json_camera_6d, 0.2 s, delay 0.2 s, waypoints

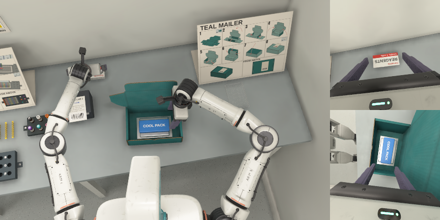R 28 30 1378, -18 38 90, -7 -92 38, 73. L -347 -191 1545, -6 -18 98, 99 -12 4, 128. Base. Camera 1427, 0 -38 -93
{"right": {"position": [0.028, 0.030, 1.378], "rotation": [-0.981, -0.011, -0.195, -0.065, -0.923, 0.379], "gripper": 0.073}, "left": {"position": [-0.347, -0.191, 1.545], "rotation": [-0.110, -0.975, -0.191, 0.992, -0.120, 0.043], "gripper": 0.128}, "base": [0.000, 0.000, 0.000]}

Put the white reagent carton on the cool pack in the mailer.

{"right": {"position": [0.128, 0.009, 1.354], "rotation": [-0.983, -0.008, -0.183, -0.064, -0.923, 0.380], "gripper": 0.067}, "left": {"position": [-0.346, -0.191, 1.546], "rotation": [-0.109, -0.975, -0.191, 0.992, -0.120, 0.043], "gripper": 0.128}, "base": [0.000, 0.000, 0.000]}
